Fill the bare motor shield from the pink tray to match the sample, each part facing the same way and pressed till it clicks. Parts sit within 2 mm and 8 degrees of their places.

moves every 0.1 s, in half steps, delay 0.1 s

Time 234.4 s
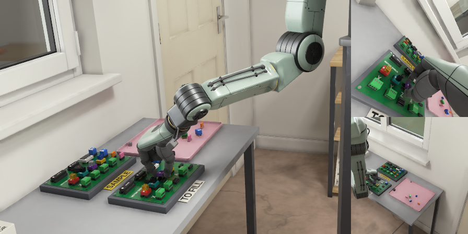C519 R478636522509596526414494551004t516540648i523572650m508554576r487552567e574564537

R500508498i501490497
R500508500
Rt503511497
hold
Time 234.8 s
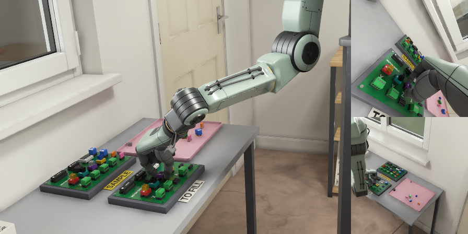C519 R478636522510595529414494550004t515540648i522572650m508554576r487552567e573564536

R500506502
hold
Rt503510497
R500504502
R500502502t502508498i501493498
Rt501503500i500498500
Rt500500501i500501500
Rt500499500
Ri500501500
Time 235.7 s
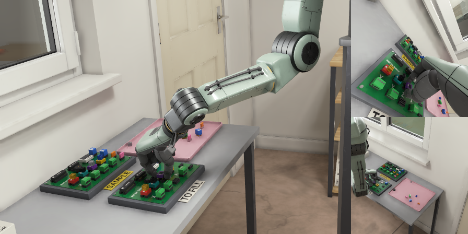C519 R478636522511595529414494550006t514538649i522573650m508554576r487552567e573564536

Rt500499499i500501500
Rt500497500i499503500
hold
Rt501498500m500500501r500499501
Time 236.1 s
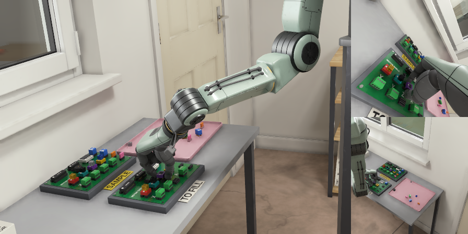C519 R478637522511595529414494550010t514535648i522575650m508554576r487552567e573564536

Rt503500500i500501500m500499506r500498506
Rt504500500i500501500m500499505
R500494500i499501500m500499509r500499506
R500490500t502502501i499498500m500500510r500499508
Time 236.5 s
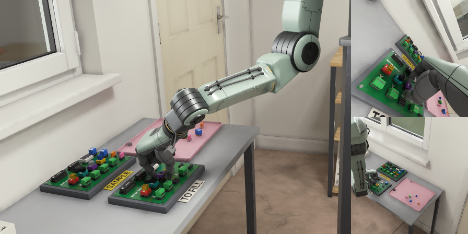C519 R478636522511595529414494550011t518535648i521577650m508552582r487550573e573564536

Rt502504500i500495500m500500508
Rt501505500i500494500r500499504
Rt501503500i501494500
Ri500498499
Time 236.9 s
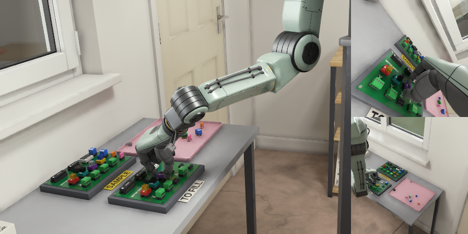C519 R478635522510595529414494550006t519537649i521573651m508552590r487548580e573564537

Rt501505499i501494498m500500498r500500499
Rt501510497i501491497m500499496r500500496
Rt501511497i501490497
Rt501512497i502489497m500500496r500500496
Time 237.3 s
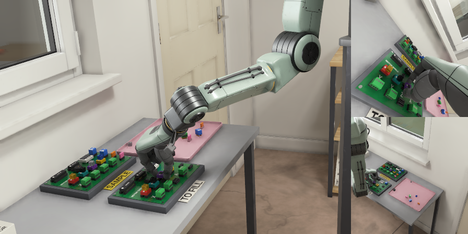C519 R478636522511595529414494550004t519538649i521572650m508552586r487548577e573564537

Rt501511497m500500496r500500497
Rm500500496r500500497
Rm500500496r500500497
Rm500500496r500501497
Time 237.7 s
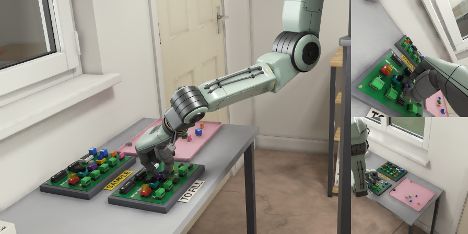C519 R478635522511595529414494550004t519539649i522572650m508552582r487548573e573564537

Rt502514496i502487496m500500496r500501497
R500504500t502522493i503478492m500501497
R500510500t503528490i504473489r500501498
R502514500i505473489m500501498
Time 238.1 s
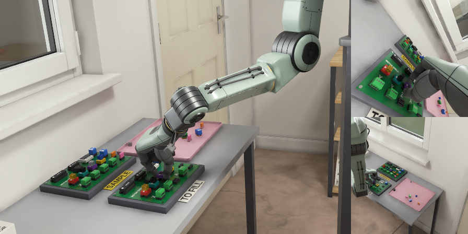C519 R478636522510595529414494550004t519539649i521571650m508553578r487550570e573564536

R504516500t504529490r500501498
R504522500t504528490m500501499r499502498
R504524502
R504524504
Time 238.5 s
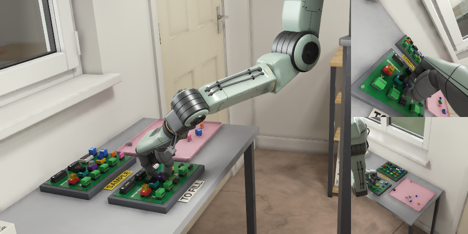C519 R478637521510595529414494551003t518540648i521571650m508554576r486552567e572564536

R506526506
R506526506
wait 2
R504518504t505522493i504476491m500500499
R502510504t504515495i503483494
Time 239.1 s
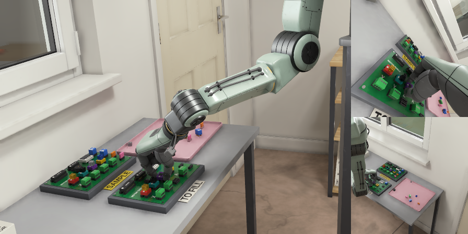C519 R478637521510595528414494551003t517541648i521572650m508554576r486552567e572564536

R502506502500500500500t501505499i501494499m500499500
R502504502t499500500i500501500m500500501
R502502500
R500500500t500500499
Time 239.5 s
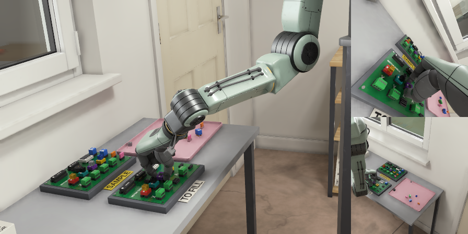C519 R478637521510595528414494551006t517539648i521574651m508554576r486552567e572564536

Rt500499500i500500499
R500498502t500497500i499502500
R502498504494496500500t501495500i499505499m500500502r500498503
R502496506488494499500t502496500m500498508r501497507
R502494506488492497500t502499500i500502500m500499505r501497508
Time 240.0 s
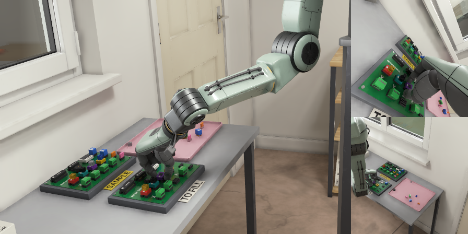C519 R478637521510596526413496549011t517535648i521577650m508554578r486551569e575564538

R500494506488492497500m500497506r501498508
Rt501501500m500498505r500500506
hold
Rm500500503r500500502
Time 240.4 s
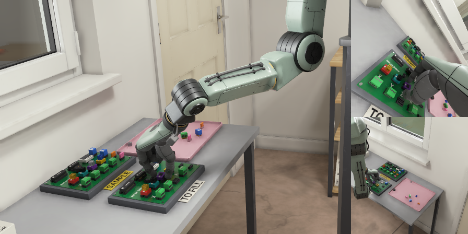C519 R478636522510597520411500546011t519535648i521578650m508550586r487548579e577565539

Rt500503501i500496500m499502503
Rt500504501i500494500
Rt500504500i500494500
Rt501506500i501494500
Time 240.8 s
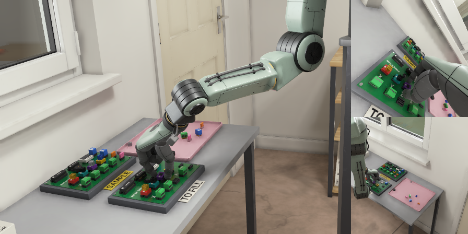C519 R478636522510597520411500546007t519537649i521574651m508552589r487548580e577565539

Rt500503499i500498499
Rt501506498i501494498m500500499r500500499
Rt501510497i501491497m501500496r500500496
Rt501512497i502489497
Rm500500496r500500496
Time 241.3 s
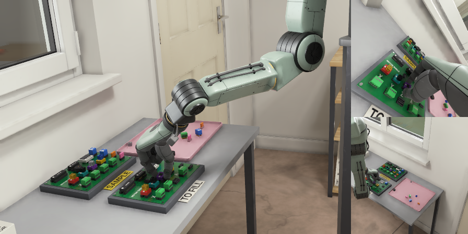C519 R478636522510597520411500546005t519538649i521572650m508552587r487548577e577565539

Rm500500496r500500497
Rm500500496r500500497
Rm500500496r500500497
Rm500500496r500501497
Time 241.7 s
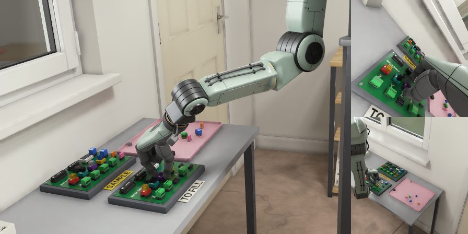C519 R478636522510597520411500546004t519539649i522572650m508552582r487548573e577565539

R500498500498500500500t501516495i502485495m500500496r500501497
R500496500496500502500t502518494i503482494m500500497r500501497
R502494502492502506500t502519494i503481493m500501497
R504492504487502511500r499501498
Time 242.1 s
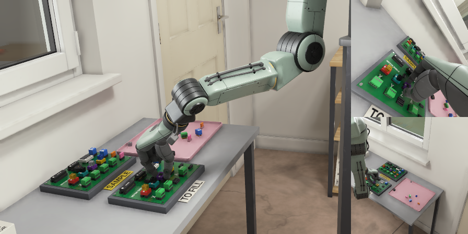C519 R478636522509598518411500546004t519539649i522572650m508553578r487550569e578565541

R504490506483502513500m500501498r499502499
R504492506481502515500
R504498504483502511500
R504504502490502507500
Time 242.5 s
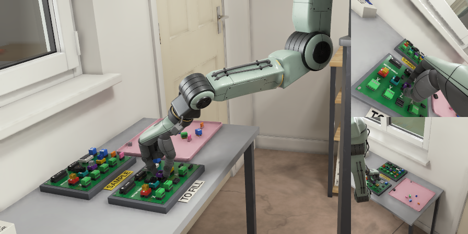C519 R479634523500600505412497548004t519539649i521571650m508554576r486551568e586566544

hold
hold
hold
R500500502
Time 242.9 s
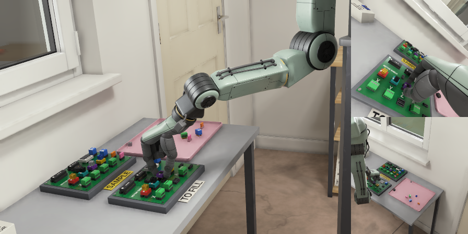C519 R479635523498600502413497548004t519539649i521571650m508554576r486552568e587566545

hold
hold
hold
R500500500500502502500
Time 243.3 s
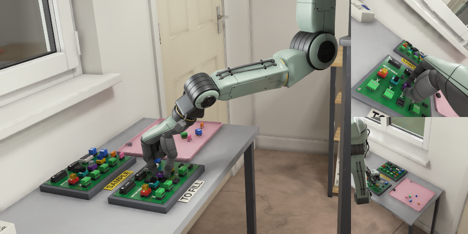C519 R479635523498600502413497548004t519539649i521571650m508554576r486552568e587566545

R500502502
R500502502500502502500
hold
hold
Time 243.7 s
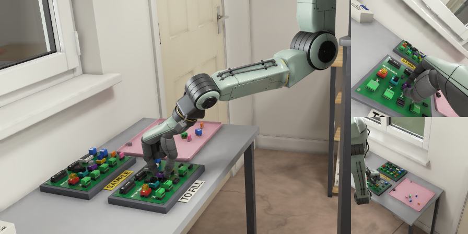C519 R479635523496600502413496550004t519539649i521571650m508554576r486552568e587566545

R500502500
R498504500
R498506500
R500508502
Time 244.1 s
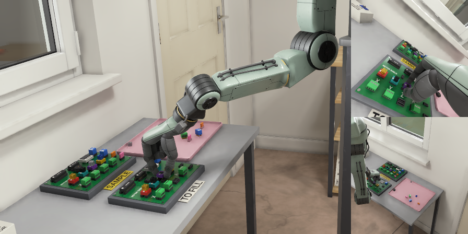C519 R479635523496600502413496550004t519539649i521571650m508554576r486552568e587566545

R500510502
R500514502
R500516502
R502518502
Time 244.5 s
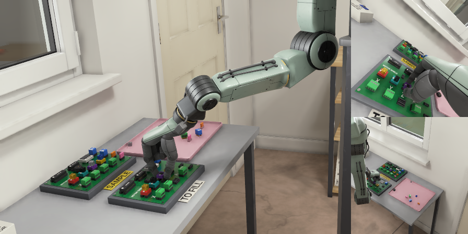C519 R479636523496600502413495550004t519539649i521571650m508554576r486552568e587566545

R502520502
R502520502
R502518502
hold
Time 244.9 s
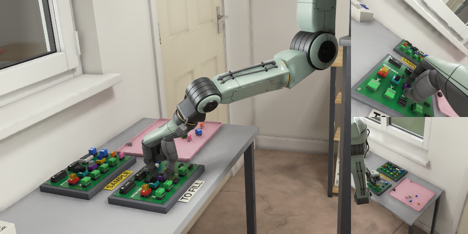C519 R479637523496600502413495550004t519539649i521571650m508554576r486552568e587566545

hold
R502512502t501510497i501491497
R500506502t501500500i500499500
R500504502t500499500i500501500
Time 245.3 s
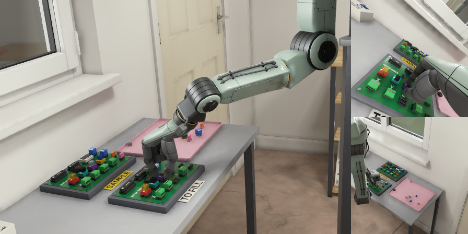C519 R479637523496600502413496550005t519539649i521571650m508554576r486552568e587566545

R500502502
R502500500t500500499i500501500
R500496500t500499500i500501500
R500490500t500497500i499504500
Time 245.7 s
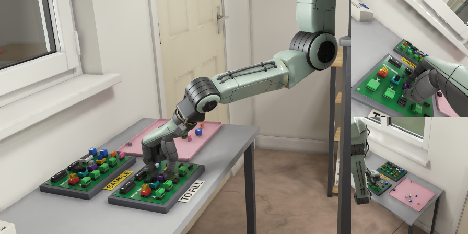C519 R479637523496600502413496550008t519537648i521573650m508554576r486552568e587566545

R500482504500502500500t500496500
R505472520500506500500t500498500
R510468543500512500500t500501500i500500499m500499506r500498505
R516476573500522500500t501503500i500499500m500499505r501497508
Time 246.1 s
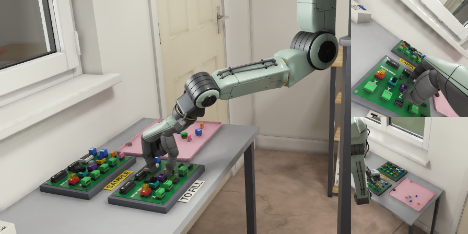C519 R479632526496600502415496553013t518533649i521576650m508554576r486551568e589566546

R523486601500532500500m500499509r501497508
R524494613500534500500i500500501r500499506
R526500615502534498500m500501505r500500504
R524500615502536498500m500500503
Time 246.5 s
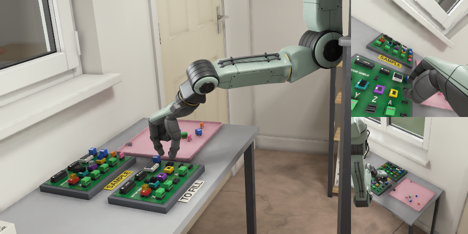C519 R484629548497600502429497570009t519536649i521576651m508552585r487548578e595566547

R524500615502538500500m499500503
R526500617504536500500
R526500617504536500500m500500502
R526502617502536500500
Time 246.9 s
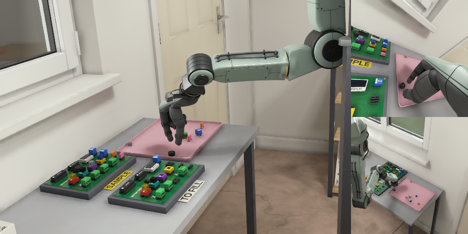C519 R490629574498600502451497587009t519536649i521576651m508552588r487548579e595565545

R524502615502536498500m500500501
R522502611502534498500
R521506603504532500500
R518514581504526500500
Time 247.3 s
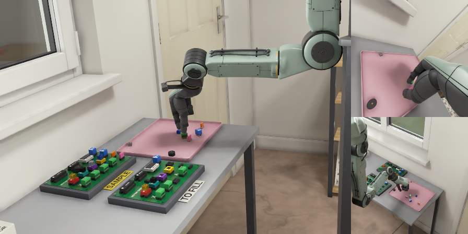C519 R495629598499600502475498597009t519536649i521576651m508552589r487548579e589566545

R511520555502518500500
R507520528
R501514510
R500508502502502498500
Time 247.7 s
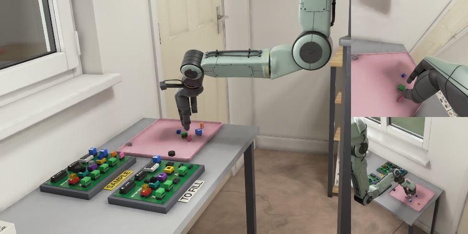C519 R498633608499600502485498599009t519536649i521576651m508552589r487548579e586566547

hold
R500500500502500500500
R500500500
hold
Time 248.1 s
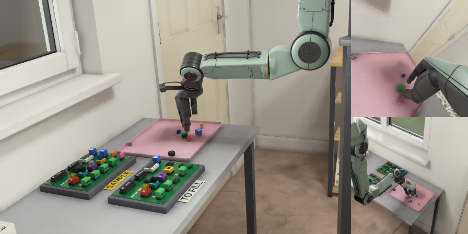C519 R498634609500600504486496599009t519536649i521576651m508552589r487548579e586566547

hold
R492508500
R486516499
R490522499
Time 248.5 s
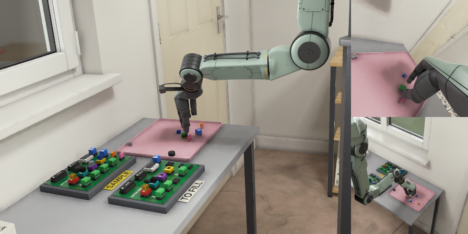C519 R496636609499600504486496599009t519536649i521576651m508552589r487548579e584566547

R496526500t500501500i500496499
R500520500t500505500i501493500
R500512500
Rt500504500i501495500
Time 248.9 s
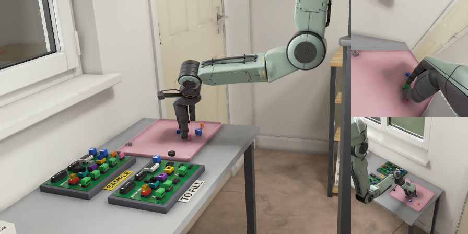C519 R496640609499600504486496599003t519539649i521571651m508552589r487548579e583566548

Rt500501500i500497499
Rt501505499i501494498m500500499r500500499
Rt501509497i501490496m500500496r500500496
Rt502511496i502489496
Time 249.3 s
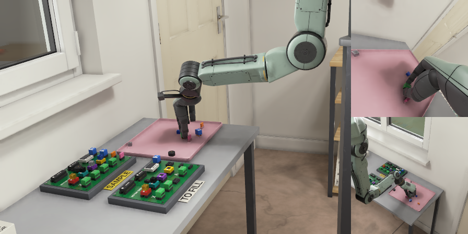C519 R496640609499600504486496599002t519539649i522569650m508552588r487548578e583566548

R500492500t501511496m500500496r500500496
R500482498t501512497i502489497m500500496r500500497
R501470490500498500500m500500496r500500497
R497462476500492500500m500500496r500501497
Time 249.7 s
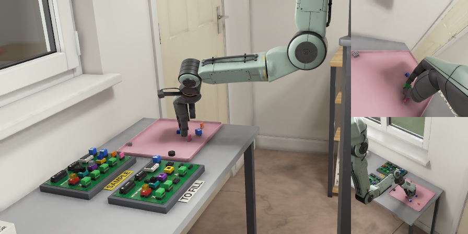C519 R496637608499600504485496599001t519540648i522569650m508553583r487549573e585566547

R495454442500484500500
R493452410498474500500m500500496r500501497
R490466389498468500500
R490484379500466500500t502511497m500500497r500501497
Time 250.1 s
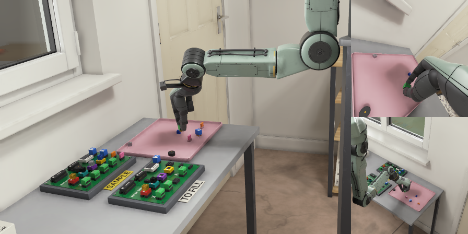C519 R494627590498600504468496595001t519540648i522569650m508553578r487550570e593566545

R490496375498464500500m500501498
R488500375498464500500
R488502375498464500500m500501499r500501499
R490502373496464500500
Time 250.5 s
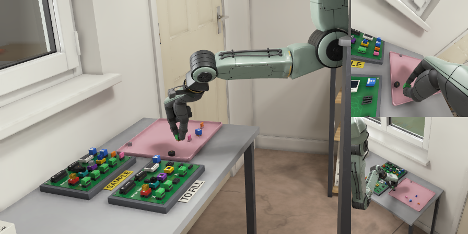C519 R491626563498600505444495583002t519540648i522569650m508554576r487551568e599565547

R490502373496464500500
R488502375496464500500
R488502377496464498500
R490502383496466498500
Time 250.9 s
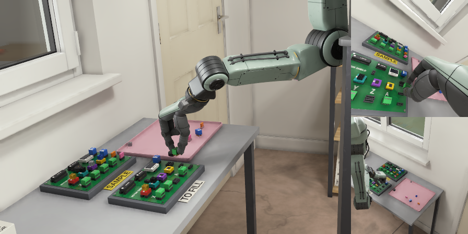C519 R489626535497600504424496565002t519540648i522569650m508554576r487551567e596565549

R491508403496472500500
R492514427498480500500
R496522458498488500500
R497524482496494500500
